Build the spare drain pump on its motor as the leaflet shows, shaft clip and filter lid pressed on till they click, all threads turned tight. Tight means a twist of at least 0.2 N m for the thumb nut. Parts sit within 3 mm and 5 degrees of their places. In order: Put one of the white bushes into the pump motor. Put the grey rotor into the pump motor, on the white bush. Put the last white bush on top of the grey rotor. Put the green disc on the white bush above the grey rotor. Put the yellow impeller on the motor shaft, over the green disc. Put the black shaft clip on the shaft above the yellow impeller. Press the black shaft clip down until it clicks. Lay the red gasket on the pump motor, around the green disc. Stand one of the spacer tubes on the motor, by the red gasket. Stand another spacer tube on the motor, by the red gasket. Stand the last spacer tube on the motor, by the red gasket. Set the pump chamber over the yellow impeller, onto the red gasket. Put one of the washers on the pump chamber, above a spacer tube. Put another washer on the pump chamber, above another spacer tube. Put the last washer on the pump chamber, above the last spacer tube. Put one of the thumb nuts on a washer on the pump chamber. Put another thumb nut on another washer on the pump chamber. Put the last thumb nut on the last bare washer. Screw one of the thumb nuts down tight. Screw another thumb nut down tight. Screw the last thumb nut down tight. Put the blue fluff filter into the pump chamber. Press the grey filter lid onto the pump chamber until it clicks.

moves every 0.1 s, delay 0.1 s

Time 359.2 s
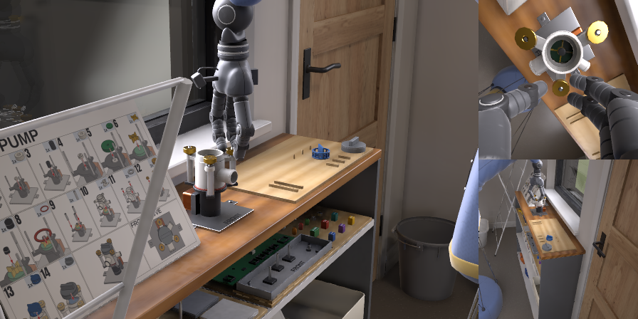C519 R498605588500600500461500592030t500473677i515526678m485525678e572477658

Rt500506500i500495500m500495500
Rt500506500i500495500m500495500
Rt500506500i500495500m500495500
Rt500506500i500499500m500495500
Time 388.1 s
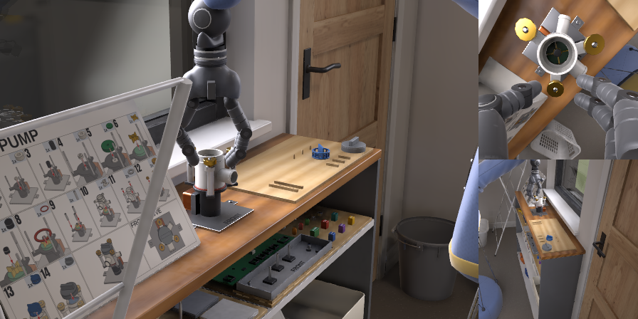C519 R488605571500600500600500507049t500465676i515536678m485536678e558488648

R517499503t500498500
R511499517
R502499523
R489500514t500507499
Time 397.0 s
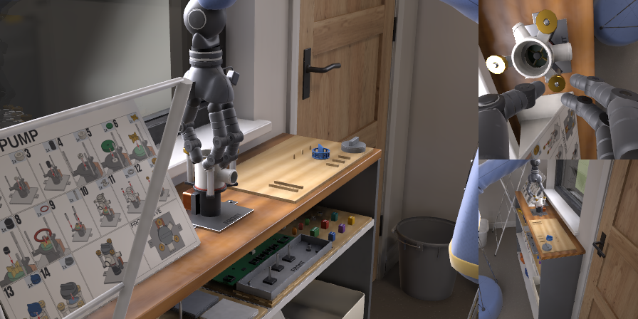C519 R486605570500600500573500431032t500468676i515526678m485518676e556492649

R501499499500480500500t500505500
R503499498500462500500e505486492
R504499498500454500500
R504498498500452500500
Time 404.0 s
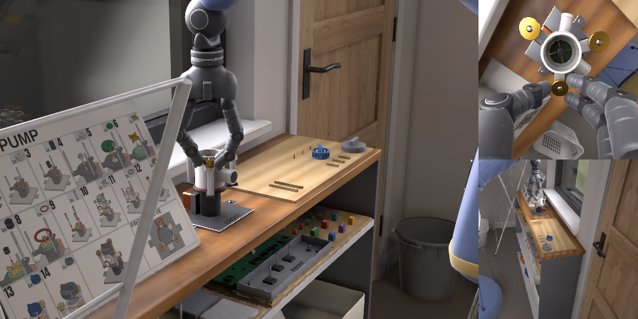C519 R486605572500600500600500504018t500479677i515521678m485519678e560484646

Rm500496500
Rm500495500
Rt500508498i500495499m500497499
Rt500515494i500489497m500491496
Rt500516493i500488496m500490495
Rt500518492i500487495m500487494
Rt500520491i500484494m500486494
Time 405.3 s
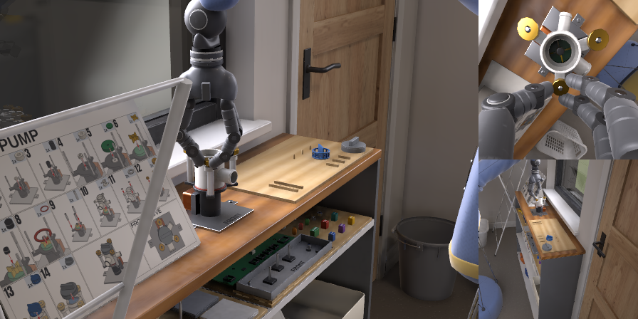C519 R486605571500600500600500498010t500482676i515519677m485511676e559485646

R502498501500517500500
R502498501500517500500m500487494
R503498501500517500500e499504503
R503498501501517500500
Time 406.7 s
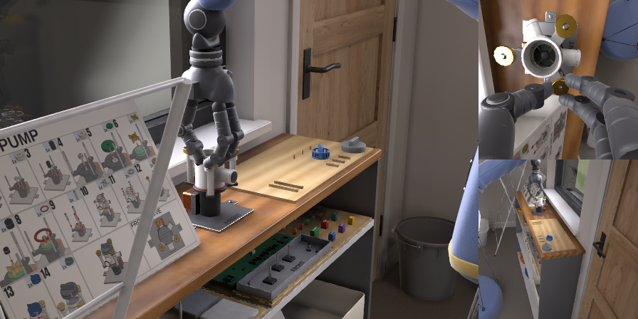C519 R486605572500600500586500449011t500482676i515518677m485512676e557490649

R502499500t500498500i500504500m500503500
R502499500500501500500t500497499i500504500m500504500
Rt500495500i500506500m500510501
Rt500494500i500504500m500512501
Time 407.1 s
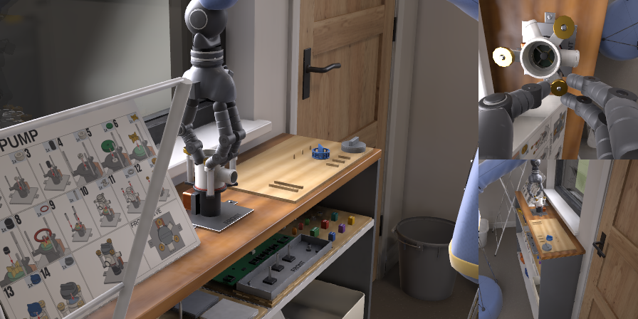C519 R486605572500600500586500448018t500478676i515522677m485515676e558490649

Rt500497500m500508501
Rt500499501i500501501m500503501
R500499498500497500500
R500499498500484500500
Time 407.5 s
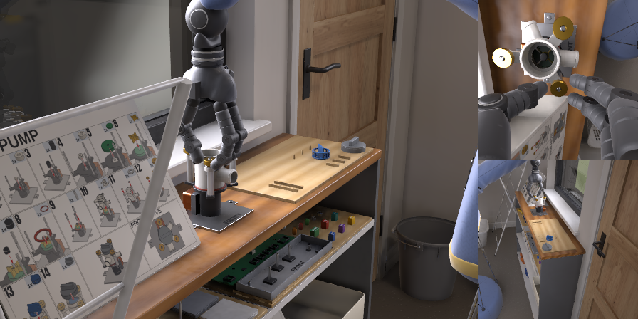C519 R486605572500600500585500448030t500473676i515526678m485526678e558490650

R500499498500469500500
R500499498500462500500e504487490
R500499498500463500500
R500499498500476500500
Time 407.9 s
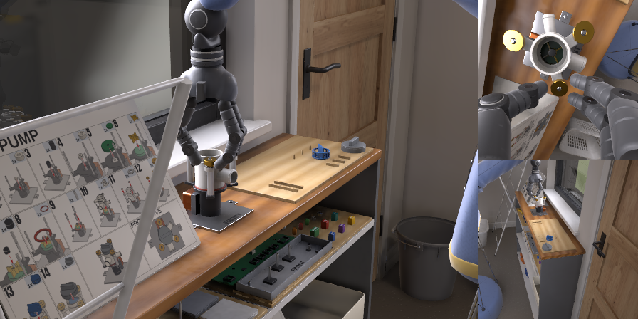C519 R486605572500600500599500484030t500473677i515526678m485525678e559486647

hold
R500499500
hold
hold
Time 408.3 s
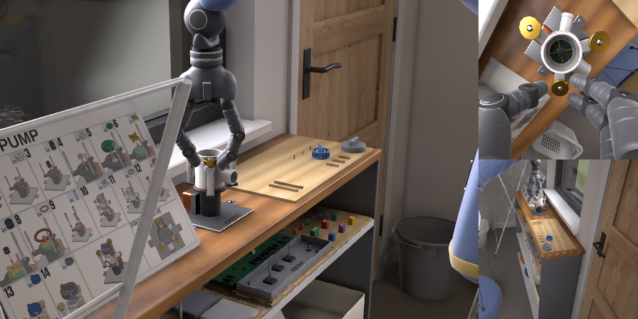C519 R486605572500600500600500505030t500473677i515526678m485525678e560484645

hold
Rt500506500i500494500m500495500
hold
Rt500506500i500494500m500495500
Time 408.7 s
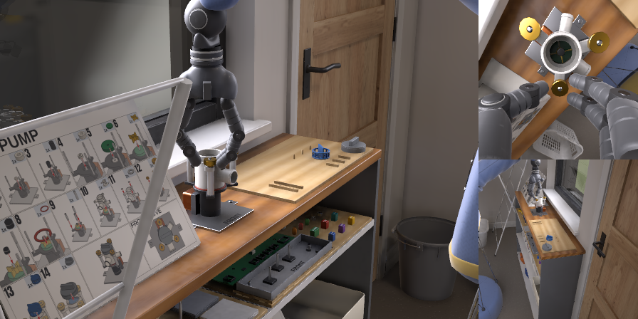C519 R486605572500600500600500505025t500476677i515523678m485523678e560484646

Rt500506500i500494500m500495500
Rt500506500i500498500m500495500
Rt500501499i500499499m500495500
Rt500500499m500499500
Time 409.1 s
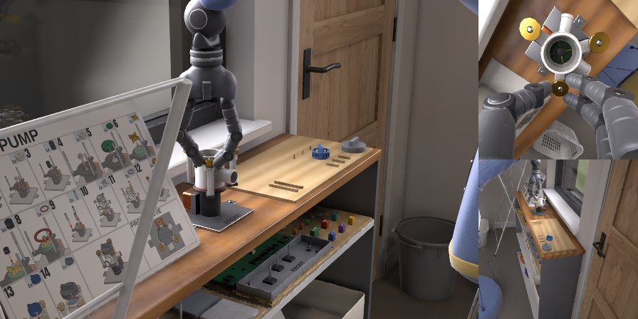C519 R486605572500600500600500504016t500480678i515520679m485518678e560484646

Rt500514494i500488496m500492497
Rt500527488i500479492m500483492
Rt500534482i500473489m500476489
hold
Rt500532483
Rm500478490
hold
R502498499500504500500
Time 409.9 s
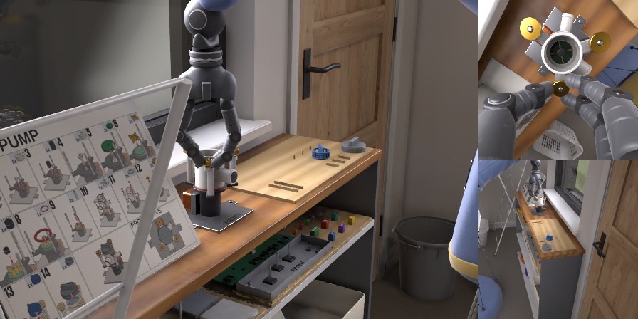C519 R486605572500600500600500505011t500483676i515518678m485515677e560484645

R502498499500510501500
R502498499500515501500
R502498499500516500500
R502499499500517500500
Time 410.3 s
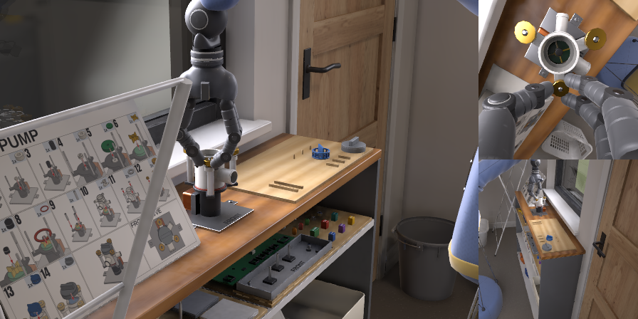C519 R486605572499600500600501493011t500483676i515517678m485515677e559485647

R502499499500517500500
R502498499500517500500
R502498499500517500500
R502499499500518500500
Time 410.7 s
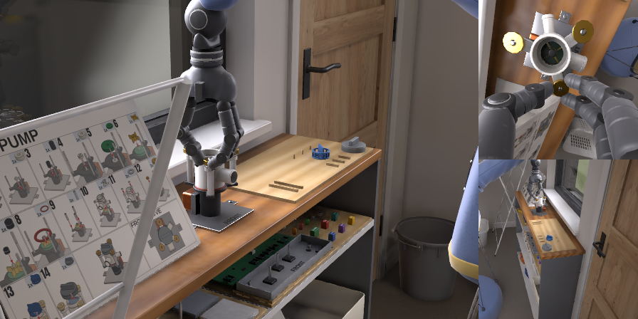C519 R486605572500600500596500470011t500482676i515518678m485514677e558488648

R503499500500518500500i500473488m500485493e497505503
R503498501500514500500i500472487m500489495
hold
hold
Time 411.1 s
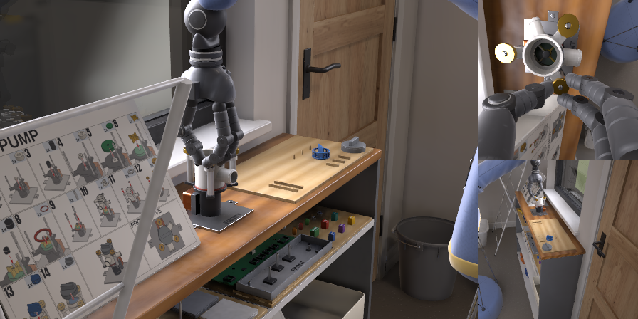C519 R485605572500600500587500450009t500482676i515519679m485509675e557489649

hold
Rt500517493i500485495m500493498
Rt500499500i500499500m500499500
Rt500499500i500501500m500501500
R503499500t500498500i500503500m500503500
Rt500498499i500504500m500504500
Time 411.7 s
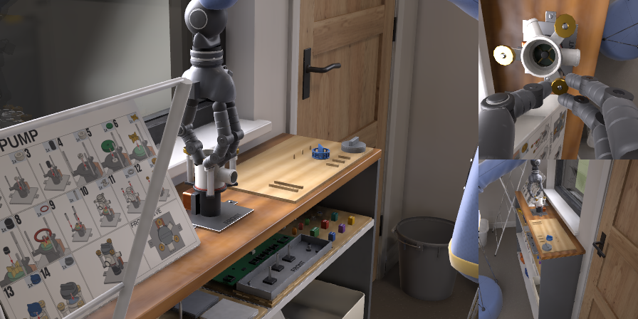C519 R486605572500600500586500449014t500479677i515519679m485511676e558489649

Rt500495499i500507500m500511501
Rt500494499i500505499m500513501
Rt500496500m500513502
Ri500500499m500506501
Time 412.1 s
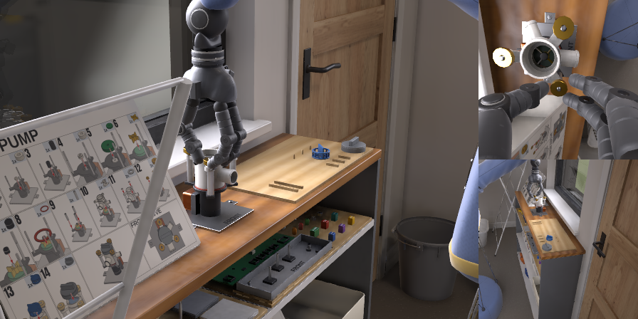C519 R486605572500600500586500448026t500474676i515525679m485520677e558489650

Rm500501501
R500499499500492500500t500501500
R500499498500476500500
R500499498500464500500
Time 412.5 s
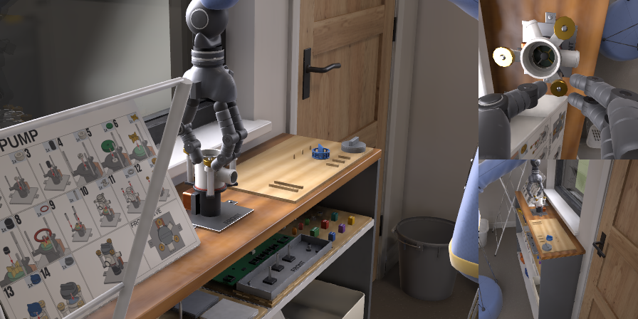C519 R486605572500600500588500452031t500472677i515526678m485526678e558489650

R500499498500461500500
R500499498500469500500e503490491
R501499499500485500500
hold
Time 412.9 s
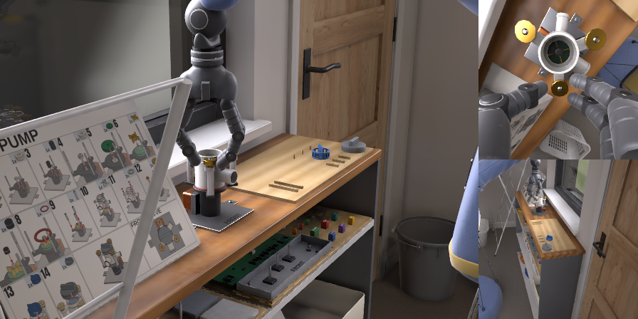C519 R486605572500600500600500502030t500473677i515526678m485525678e559484646

R500499499500500500500
hold
hold
Rt500505500i500496500m500495500
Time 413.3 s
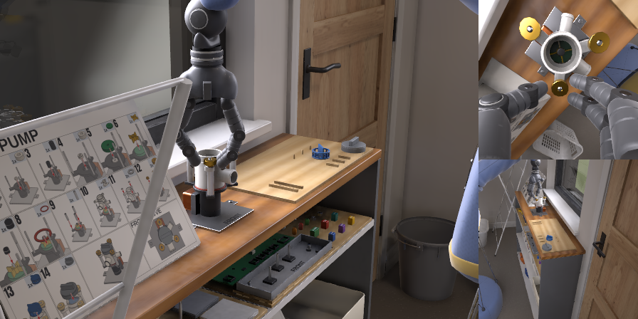C519 R486605572500600500600500505030t500473677i515526678m485525678e560484646

hold
Rt500505500i500496500m500495500
Rt500505500i500496500m500495500
Rt500505500i500496500m500495500
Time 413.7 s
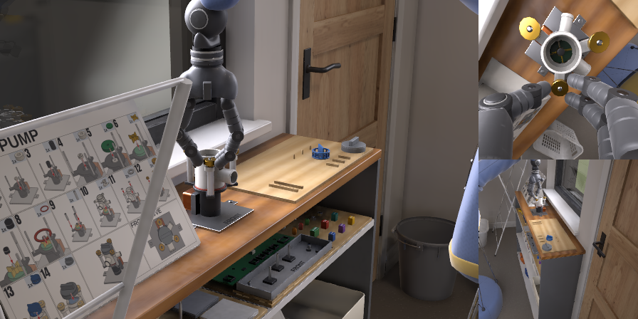C519 R486605572500600500600500505020t500479677i515521678m485520678e560484646

Rt500501500i500496500m500495500
Rt500499500i500501500m500495500
Ri500501500m500495500
Rt500513495i500491497m500492497
Rt500523490i500483494m500486493
